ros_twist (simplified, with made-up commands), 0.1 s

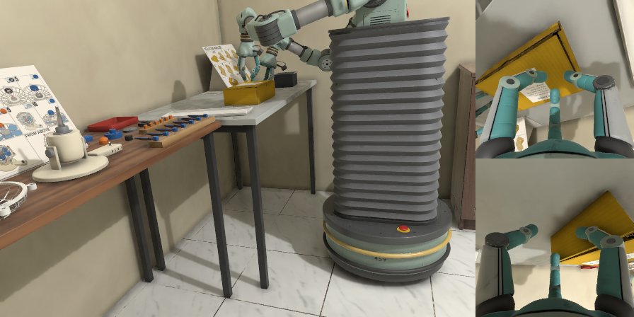R 601 -151 820, 32 32 -89, -11 95 30, 65, tips 0 -39 146, 33 28 147, -34 20 147. L 574 98 883, 14 -7 -99, 2 100 -7, 30, tips 0 25 145, 19 -11 144, -19 -11 144. Base. Camera -55 1654 1029, 40 -87 -30, -92 -39 -10

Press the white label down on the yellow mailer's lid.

right_twist: {linear: {x: 0.000, y: -0.006, z: -0.001}, angular: {x: 0.00, y: 0.00, z: 0.00}}
right_gripper: {position: 0.062}
right_thumb: {thumb_x: 0.000, thumb_y: 0.000, thumb_z: 0.000}
right_index: {index_x: 0.006, index_y: -0.013, index_z: 0.001}
right_middle: {middle_x: -0.003, middle_y: -0.010, middle_z: 0.000}
left_twist: {linear: {x: -0.020, y: -0.063, z: 0.009}, angular: {x: 0.24, y: 0.15, z: 0.07}}
left_gripper: {position: 0.044}
left_thumb: {thumb_x: 0.000, thumb_y: 0.000, thumb_z: 0.000}
left_index: {index_x: 0.000, index_y: 0.000, index_z: 0.000}
left_middle: {middle_x: 0.000, middle_y: 0.000, middle_z: 0.000}
cmd_vel: {linear: {x: 0.000, y: 0.000}, angular: {z: 0.00}}
